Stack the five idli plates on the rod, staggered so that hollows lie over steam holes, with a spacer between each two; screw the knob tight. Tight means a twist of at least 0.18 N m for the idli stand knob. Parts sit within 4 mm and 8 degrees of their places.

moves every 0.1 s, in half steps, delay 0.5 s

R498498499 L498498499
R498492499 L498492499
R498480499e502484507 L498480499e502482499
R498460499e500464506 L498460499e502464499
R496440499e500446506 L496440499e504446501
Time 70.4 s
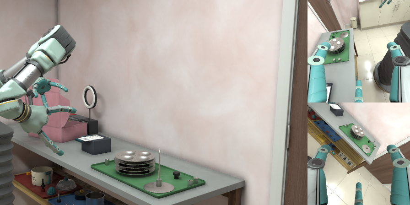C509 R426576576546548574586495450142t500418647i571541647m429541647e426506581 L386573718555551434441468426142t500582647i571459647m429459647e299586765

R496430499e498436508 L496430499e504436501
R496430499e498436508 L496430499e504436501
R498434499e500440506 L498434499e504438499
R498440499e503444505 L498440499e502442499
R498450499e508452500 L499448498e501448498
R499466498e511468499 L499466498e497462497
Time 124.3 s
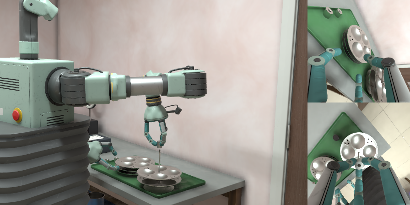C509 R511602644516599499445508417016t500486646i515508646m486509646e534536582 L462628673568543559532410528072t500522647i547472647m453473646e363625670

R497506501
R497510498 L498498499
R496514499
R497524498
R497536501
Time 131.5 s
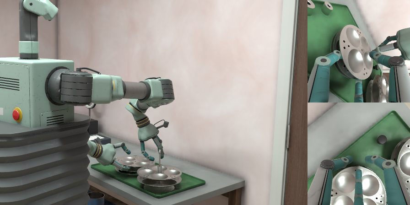C509 R511629692542591501456521413037t500474647i523513646m476513647e510550630 L474633683568543559532410528061t500538647i534481647m467480647e371619678

Lt500481490
Lt500484491
Lt500486491
Lt500487491
Lt500487491
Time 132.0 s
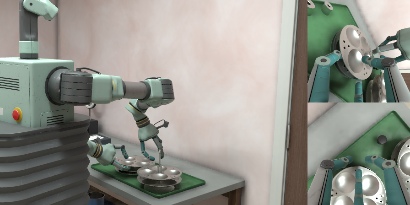C509 R511629692542591501456521413036t500474647i523513646m477513647e510550630 L474633683568543559532410528044t500512640i534481647m467480647e371619678

Lt500487486
Lt500486485
Lm500503500
Lt500491490i499505500m501506500
R499484497 L497494501501504498500t500492491i498507500
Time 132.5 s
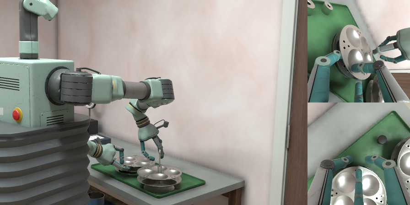C509 R511629692542591501456521413036t500474647i523513646m478513647e510550630 L474633683568543559532410528044t500488627i534480647m467480647e371619678

R499458497500498500500 L495486504503510495500i498508499
R501436496502490504500 L493476507504518493500t500493491m502508499
R501424491503478509500 L488466511507526490500
R503424488506468516500 L487458513506532487500
R506426487507462519500 L484454513507534486500
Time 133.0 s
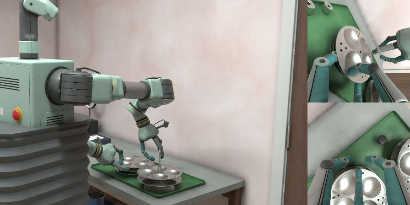C509 R511629692542591501456521413036t500474647i523513646m478513647e510550630 L474633683569543559532410528052t500481623i534476647m466476647e371619678

R509426487507458522500 L488454511507538486500
R509426487507456522500 L495458508506540487500
R509426487507456522500 L502464504504544491500
R506426487509458520500 L510470499502548494500
R508426488509458520500 L514474497501550498500
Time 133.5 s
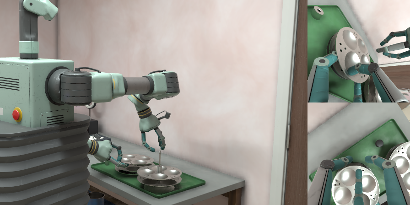C509 R511617691537593508466521408036t500474647i523513646m478513647e515543626 L473628685579537550530407520052t500481623i534476647m466476646e366615686

R508428488509458520500 L518476495500550500500
R508430488507458522500 L520476494500550500500
R508434488507460519500 L520476494500550500500
R507442490506466516500 L520476494500550500500
R505454492506474513500 L519476493500550500500
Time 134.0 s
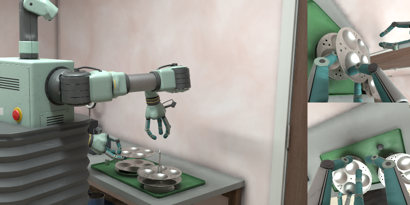C509 R512603689519596521491523403036t500474647i523513646m478513647e524536613 L474621686592529526528404509052t500481623i534476647m466476646e357602701

R502468494503482509500 L520476491500550500500
L520476494500550500500
L522476493500550500500
R497496498 L523476494500550500500
L522476493498550499500
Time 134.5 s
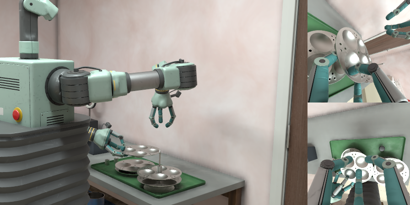C509 R514591688499596528514528405036t500474647i523513646m478513647e528532603 L478617684595530493530404499052t500481623i534476646m466476646e358586713

L522476493500550500500
L520478491500548500500
L520478491500546500500
L517482492500540500500
L513484494500532500500
